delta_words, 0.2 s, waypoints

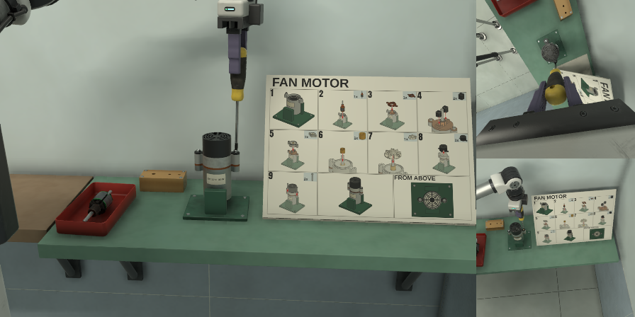R 0 169 983, 0 100 0, 26 0 97, 32. Camera 472, 0 34 94, 100 0 0

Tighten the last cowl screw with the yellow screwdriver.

R down 4 cw 12 close 9
